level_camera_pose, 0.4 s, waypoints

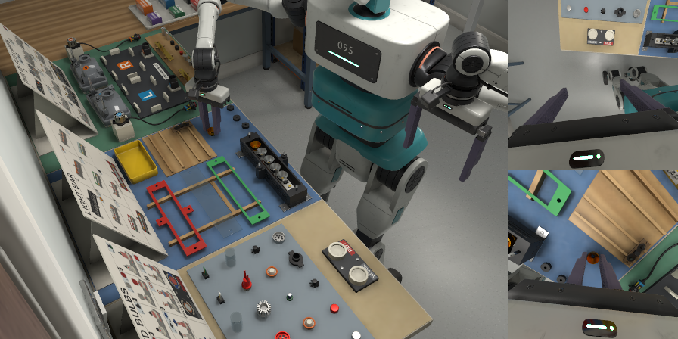R -160 1059 1215, 0 100 0, -87 0 49, 30. L 373 766 771, 0 100 0, -68 0 73, 128. Base. Camera 1908, -2 72 70, 100 2 0
R460765554500600500413500549030 L593691443500600500432500573128 B500500500

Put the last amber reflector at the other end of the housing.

R464749549500600500408500540024
